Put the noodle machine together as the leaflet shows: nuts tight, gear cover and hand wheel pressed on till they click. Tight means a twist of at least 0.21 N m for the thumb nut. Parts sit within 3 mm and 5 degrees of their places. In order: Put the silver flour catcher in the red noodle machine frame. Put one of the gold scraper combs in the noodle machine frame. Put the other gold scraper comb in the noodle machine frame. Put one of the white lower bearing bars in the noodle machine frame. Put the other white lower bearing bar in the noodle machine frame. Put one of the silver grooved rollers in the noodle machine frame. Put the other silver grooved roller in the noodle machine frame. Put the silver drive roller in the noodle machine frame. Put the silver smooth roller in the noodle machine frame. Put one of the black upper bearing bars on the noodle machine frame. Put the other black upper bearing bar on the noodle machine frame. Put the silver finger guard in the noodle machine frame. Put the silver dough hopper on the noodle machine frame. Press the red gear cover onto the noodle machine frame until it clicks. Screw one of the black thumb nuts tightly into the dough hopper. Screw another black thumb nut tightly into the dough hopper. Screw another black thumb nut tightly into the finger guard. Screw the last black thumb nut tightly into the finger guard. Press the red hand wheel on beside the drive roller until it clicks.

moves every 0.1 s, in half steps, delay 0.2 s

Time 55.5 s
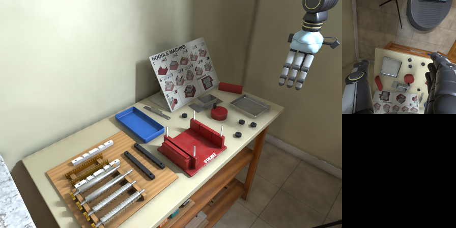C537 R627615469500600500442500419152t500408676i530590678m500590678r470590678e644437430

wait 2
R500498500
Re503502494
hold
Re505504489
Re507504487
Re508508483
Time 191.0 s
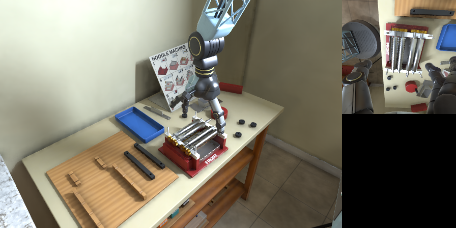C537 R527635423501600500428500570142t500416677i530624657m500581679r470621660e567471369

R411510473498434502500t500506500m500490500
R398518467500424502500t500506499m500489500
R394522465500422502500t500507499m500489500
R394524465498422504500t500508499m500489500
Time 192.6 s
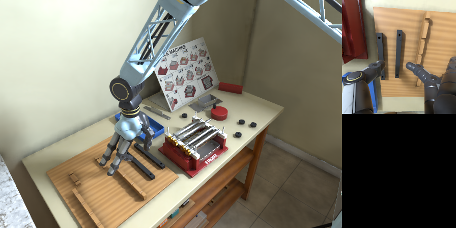C537 R467664404498600497429497430050t500455676i530625657m500528678r470621661e537505382

Rt500512500m500498500
Rt500502499m500496499
Rt500508497i500497503m500485495r500501499
Rt500502500i500499500m500501500r500504496
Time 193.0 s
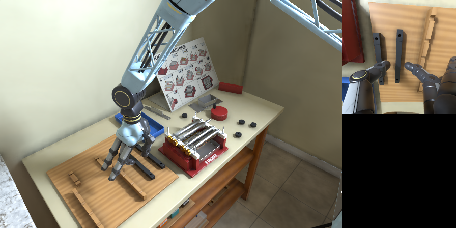C537 R467667404498600497429496430033t500468676i530625657m500524678r470621661e537507383

R500500500t500503501i500500499
Rt500502502i500502498m500508503
Rt500502500i500501500m500496499r500504496
Rt500509497i500496504m500484495r500500499
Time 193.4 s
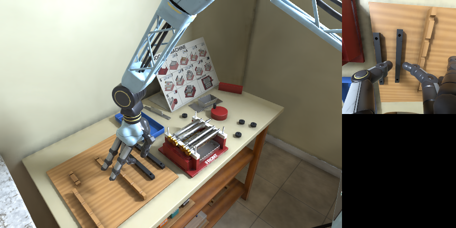C537 R467667404498600497429496430028t500471675i530623658m500523677r470620661e537507383

Rt500501500i500500501m500502500r500505496
R500506500i500501499m500507502r500505496
R500514500r500505496
R500524500502500500500r500504496
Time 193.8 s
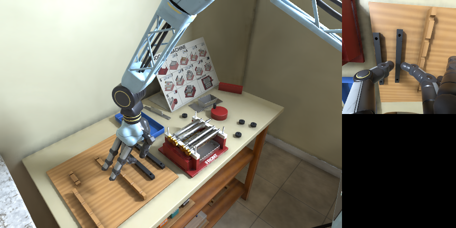C537 R467667404498600497429496430018t500476675i530623658m500517676r470619662e536507383

R500530500i500503497
R502526500r500502498
R500516500
R500506500
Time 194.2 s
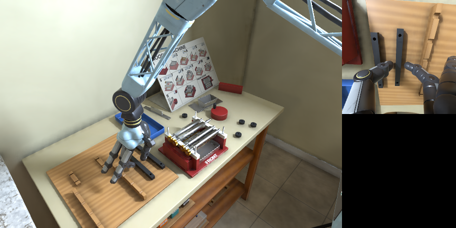C537 R467673404498600498429497430027t500474676i530622659m500524678r470621660e534511383

Rr500505496
hold
Rr500502498
Rt500501500i500502498m500499500
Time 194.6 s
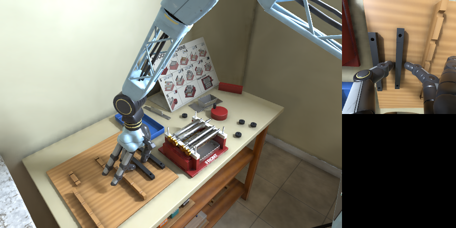C537 R467674404498600498429497430027t500474676i530622659m500524678r470623658e534511383

Rt500505500m500495500
R500502500
R500502500i500503497m500495500
Rt500505500m500495500
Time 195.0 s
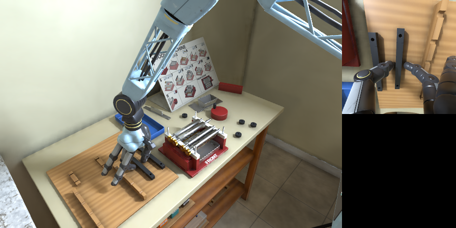C537 R467674404498600498429497430021t500476676i530621660m500521678r470624657e534511383

Rt500505500m500495500
Rm500495500
Rt500501500m500499500
Rt500504498i500503497m500493497r500498501
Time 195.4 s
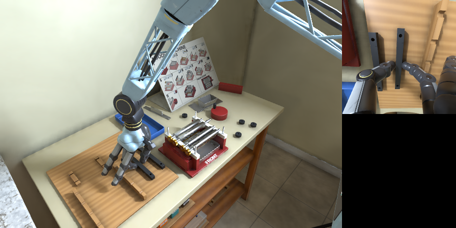C537 R467674404498600498429497430013t500480676i530621661m500517679r470624657e534511383

Rt500509496i500499501m500485493r500493506
R500500500t500513495i500495504m500480491r500493506
R500496500i500493506r500492506
R500490500i500492506r500492506
R508478503i500493505r500492506
R519466506r500492505
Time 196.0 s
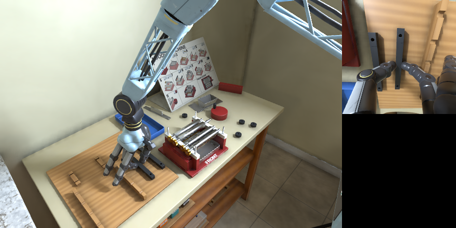C537 R467673404498600498429497430010t500481675i530615665m500515677r470615664e534511383

R537450510i500499501r500492505
R558440516r500492505
R575432522500502500500r500492505
R585430525e565426503
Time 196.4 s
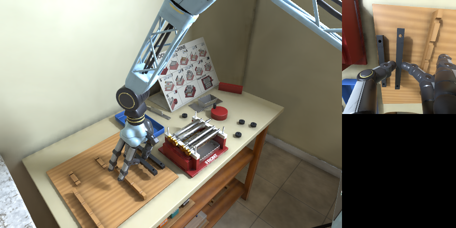C537 R472665405497600498429497430010t500481675i530607671m500515677r470606671e541501384

R589430527500502498500e568426501
R591430524e573430502
R587438525498502498500e571438504
R581448523498502498500e565448503
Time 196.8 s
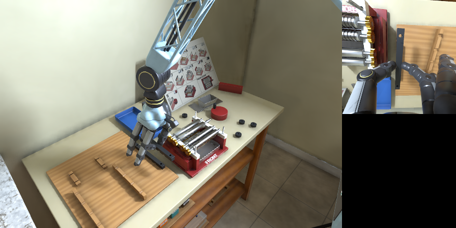C537 R490650410497600498428497431010t500481675i530608670m500515677r470599675e556485384

R564470519
R548490513
R527504507
R511510505
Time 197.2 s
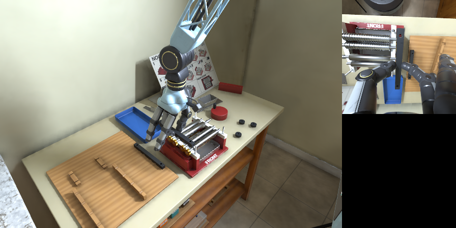C537 R506641414497600498427496431010t500481675i530608670m500515677r470599675e567477385

R504510502
hold
hold
hold
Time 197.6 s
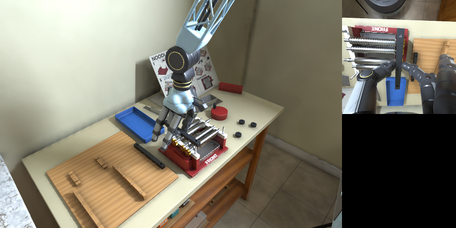C537 R508643415498600497427497431010t500481675i530608670m500515677r470599675e567477386

hold
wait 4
R500502500
R500506500498502502500
R500508500498502504500
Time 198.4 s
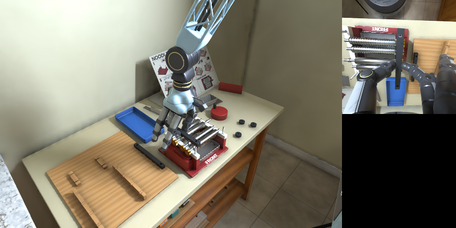C537 R508643415498600497427497431010t500481675i530608670m500515677r470599675e567477386

R502508500
R502508500
R500508500
R500510500
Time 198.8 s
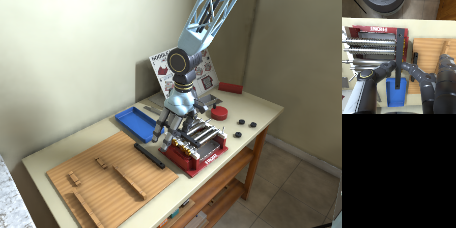C537 R509645415496600497427495432010t500481675i530608670m500515677r470599675e567478388

R500512500
R500512500
R500510500
R500510500
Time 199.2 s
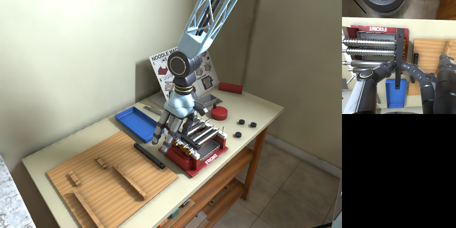C537 R508648415496600497427495432010t500481675i530608670m500515677r470599675e565480389

R500510500
R500512500
R500512500
R500512500
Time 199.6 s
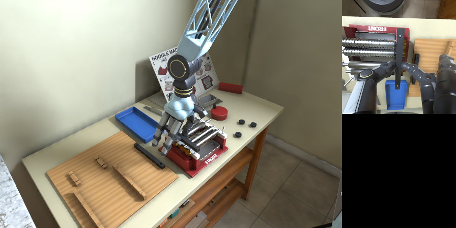C537 R508650415496600497427495432010t500481675i530608670m500515677r470599675e564481390

R500510500
R500510500
R502510500
R502512500
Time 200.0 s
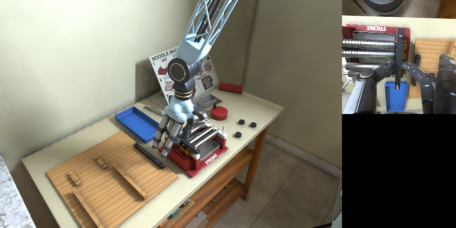C537 R508652415496600497427495432010t500481675i530608670m500515677r470599675e563483391

R500512500
hold
hold
R500500500
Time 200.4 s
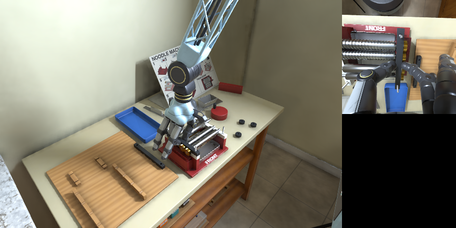C537 R508654415496600497427495432010t500481675i530608670m500515677r470599675e562484392

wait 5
R500502500t500507497m500489496
Rt500501500m500498500
Rt500499500m500501500
R500500500
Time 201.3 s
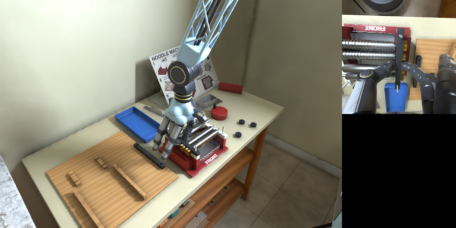C537 R508654415496600497427495432012t500481675i530608670m500516678r470599675e562484392

Rt500499500
Rt500499500m500501500
R500496500t500496500m500504500
R500490500t500493500i500507495m500508500r500511493
R496476500i500512491r500518488
R490464501t500497500i500512491m500504500r500519487
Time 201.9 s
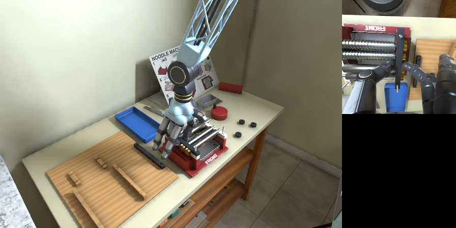C537 R508654415496600497427495432018t500478676i530609670m500519678r470599675e562483391

R472458501500498500500i500509492r500515489
R450462501r500509493
R420476503500496498500i500505496r500505495
R398492503502494498500i500503497r500503497
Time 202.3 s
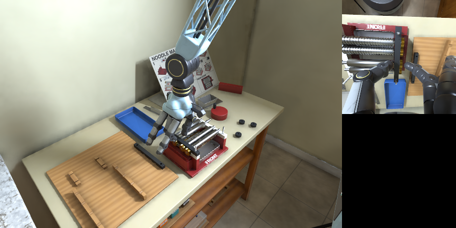C537 R504646415496600497427495431028t500473676i530619662m500524678r470620661e564480388

R394510501502494498500
R403524500i500505496
R430546502500498500500i500505496
R456564501
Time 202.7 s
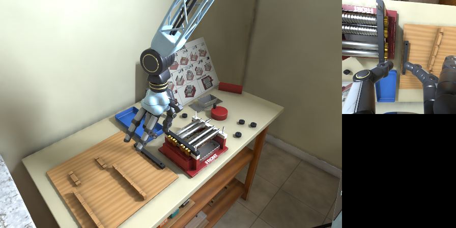C537 R484646416498600497430496429028t500473676i530618663m500524678r470624657e553490387

R480574500i500504496
R494572501
R500560500
R502542500
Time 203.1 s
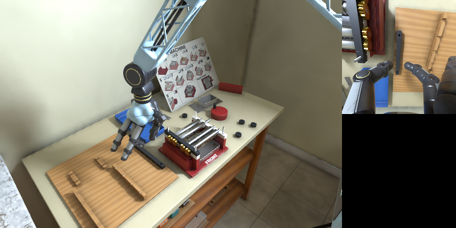C537 R475659416499600497430497429028t500473676i530623659m500524678r470624657e544502390

R502522500502498502500
hold
hold
R500500500
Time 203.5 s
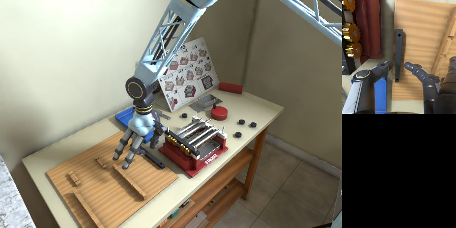C537 R475667416498600497430497428028t500473676i530624657m500524678r470624657e542505391

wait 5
R502500500
hold
hold
hold
R500508498
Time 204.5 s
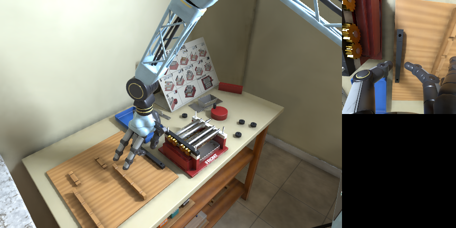C537 R475667416498600498431497428028t500473676i530624657m500524678r470624657e542505391

R502516500e492510497
R502524500
R500528500
R500524500
R500514502
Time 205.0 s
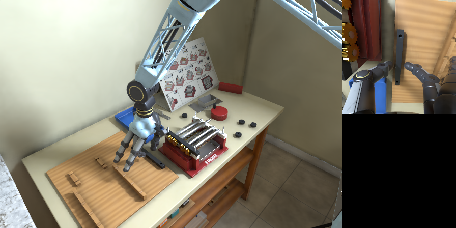C537 R476671416498600498431497428028t500473676i530624657m500524678r470624657e540508391

hold
hold
R500500500
hold
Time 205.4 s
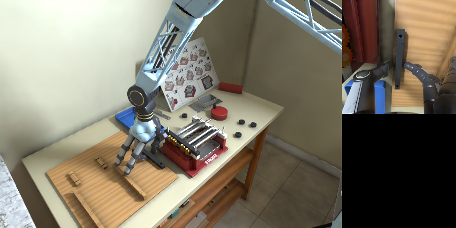C537 R476674416498600498431497428028t500473676i530624657m500524678r470624657e539509392

Rt500501500m500499500
Rt500504500m500496500
R500502500
R500500500t500504500m500496500
Rt500504500m500496500
Rt500504500m500496500
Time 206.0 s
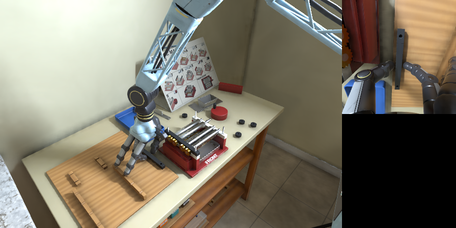C537 R476674416498600498431497428021t500476676i530624657m500521678r470624657e539510392

Rt500504500m500496500
Rt500504500m500496500
Rt500499500m500500501
Rt500504498i500498502m500493497r500498502
Rt500509496i500494505m500485493r500494505
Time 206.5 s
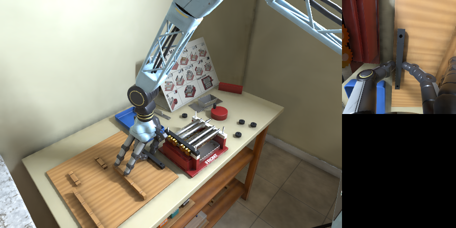C537 R476674416498600498431497428013t500480676i530624657m500517678r470624657e539510392

R500496500t500513495i500493506m500480491r500493506
R502490500i500492506m500482492r500492506
R502478500i500492506r500492506
R500464500i500492506r500492506
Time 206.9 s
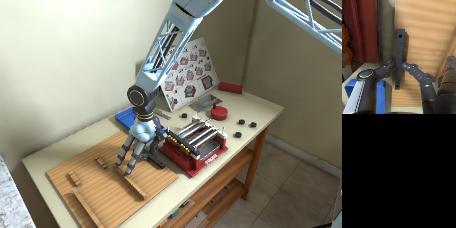C537 R476673416498600498431497428010t500482675i530618663m500515677r470618663e539509392

R500448500i500492505r500492505
R500438500i500492505r500492505
R500432500i500492505r500492505
R500430500i500492505r500492505
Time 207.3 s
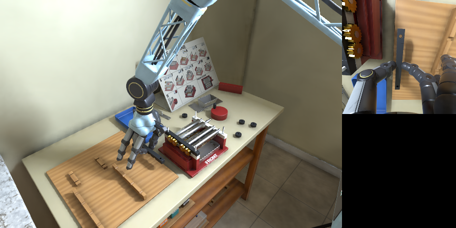C537 R476663416497600498431497428010t500482675i530608669m500515677r470608669e543502390

R506434501500508500500i500492504r500492504
R513442505500518500500i500493503r500493503
R523456510500534498500
R534466516498550498500i500496502r500497502
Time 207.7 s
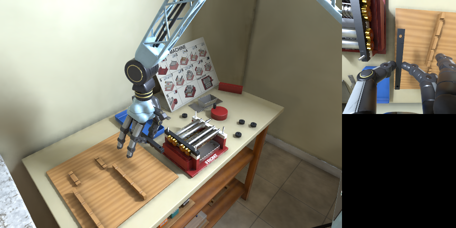C537 R477649416497600498426497432010t500482675i530598675m500515677r470598675e549493387

R544476519498566500500e515470470
R553480523500574500500e511472467
R553484523500578498500
R555486524500580498500
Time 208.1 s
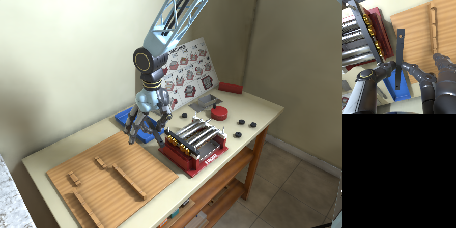C537 R484644420496600499406496465010t500482675i530595676m500515677r470596676e552488383

R555486524500580498500
R555484522500578498500
R553484523500578500500
R553484524502578500500
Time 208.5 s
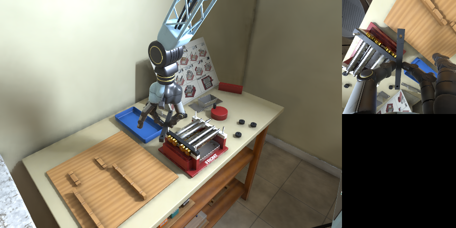C537 R497640425497600501405497530010t500482675i530594677m500515677r470595677e555482376

R555486522500578498500
R555486522500578498500e499492468
R553486524500578498500
R555484524500580498500
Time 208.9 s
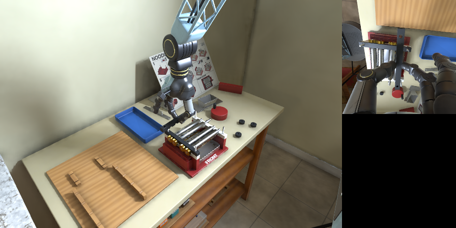C537 R509637430498600502438497578010t500482675i530594677m500515677r470595677e556479370

R555484524500580498500
R555486522500578498500
R553488523502578498500
R553486524502578498500
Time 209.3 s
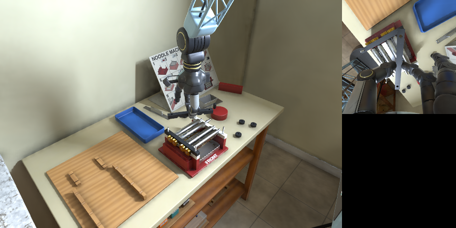C537 R521634435500600503492497600010t500482675i530594677m500515677r470595677e556478366

R553488523500578500500e490504481
R553490523500576500500
R546504519500566498500
R536518516500552498500
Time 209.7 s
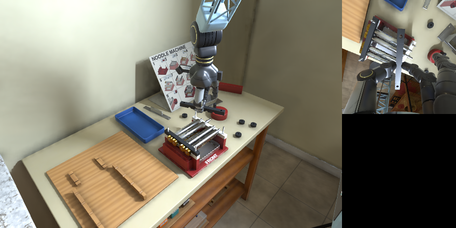C537 R532631440502600502549497587010t500482675i530594677m500515677r470595677e555478362

R523538512500534498500
R515548506500520500500
R506546503502508500500
R502534502502502500500
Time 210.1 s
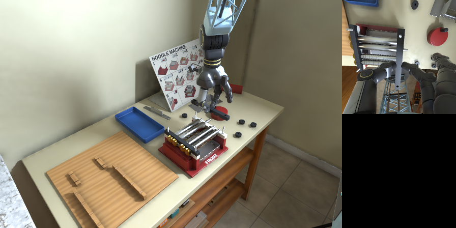C537 R538638443503600501572497570010t500482675i530594677m500515677r470595677e550483365

R500518500
R500506500
hold
hold
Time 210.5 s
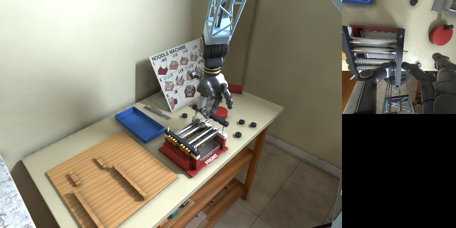C537 R538643443503600502572496569010t500482675i530594677m500515677r470595677e548486367

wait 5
R500502500
R500508500
R498510500502502498500
R498508500
R500506498
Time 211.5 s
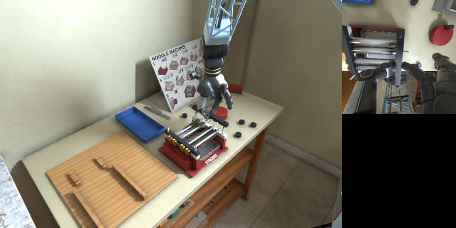C537 R538644443503600502572496569010t500482675i530594677m500515677r470595677e548486367

R502508500
R502510500
R500512500
R500512500
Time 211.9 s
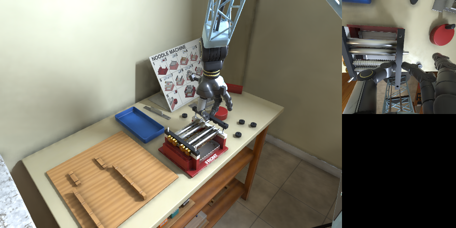C537 R538646443504600503573495568010t500482675i530594677m500515677r470595677e546488368

R500510502
R500510500
R500510500
R500512500
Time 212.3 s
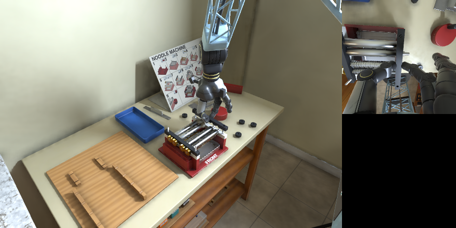C537 R538649443504600503573495568010t500482675i530594677m500515677r470595677e545489369

R500512500
R500510500
R500510500
R500510500
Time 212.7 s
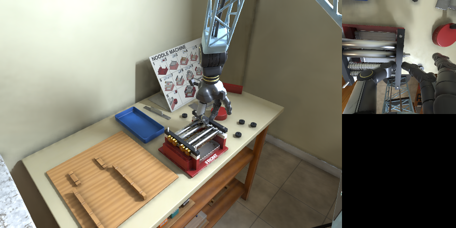C537 R538651443504600503573495568010t500482675i530594677m500515677r470595677e544490370

R500512500
R500512500
R500512500
hold
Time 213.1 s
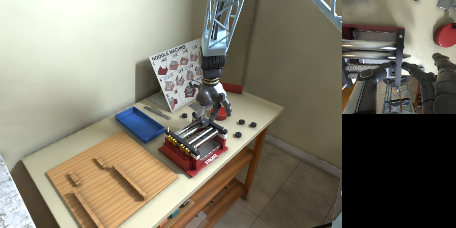C537 R538654443504600503573495568010t500482675i530594677m500515677r470595677e544492372

R500502500
R500500500
hold
hold
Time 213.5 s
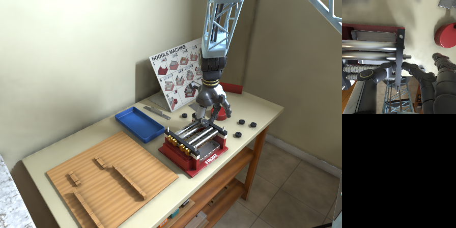C537 R538655443504600503573495569010t500482675i530594677m500515677r470595677e544492372

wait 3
R500502500t500506498m500491497
Rt500501500m500499500
Rt500499500m500501500
Rt500499500
R500500500t500499500
Rt500498500m500501500
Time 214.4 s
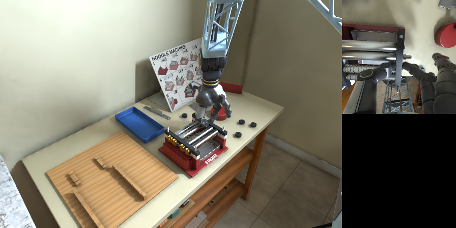C537 R538655443504600503573495568013t500481675i530594677m500518678r470595677e544492372

R500496500t500494500i500502499m500505500r500502499
R500490500t500489500i500516492m500510500r500515491
R500474500t500486500i500517491m500513500r500521487
R500458500t500487500i500516490m500513500r500520487
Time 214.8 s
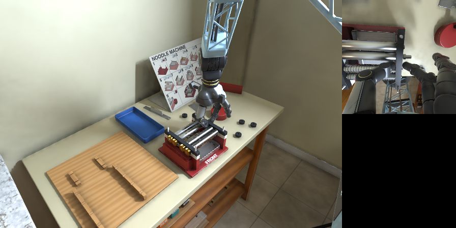C537 R538654443504600503573495568023t500476675i530598675m500522678r470599675e544492371

R498444502500496500500t500488500i500514490m500512500r500514490
R495440507500490500500t500488500i500514490m500511500r500510493
R484450516500478498500t500488500i500510492m500511500r500507495
R469468526502464496500t500488500m500512500
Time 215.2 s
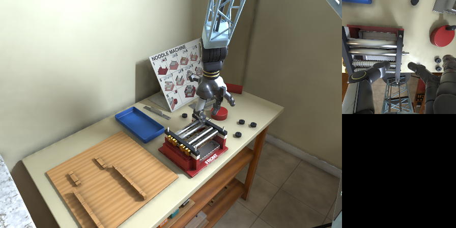C537 R537643443503600503571495571052t500461675i530619662m500537678r470620661e548485367

R453494535501446494500t500487500i500502498m500512500r500501499
R442514544501432494500t500487500i500504496m500512500
R437524551501426492500t500489500m500510500r500502498
R435526553501424492500
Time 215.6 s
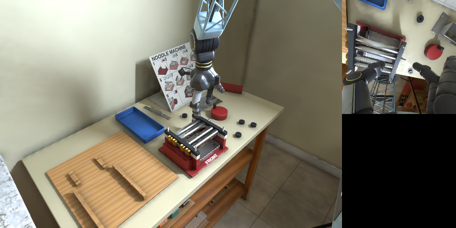C537 R530639449505600505546493589077t500449675i530621660m500549678r470623659e549485368

R435528553501422492500i500505496e478542543
R433528553499420492500e481544546
R433530553499422492500i500503497e483546550
R433530553499424492500e487546552
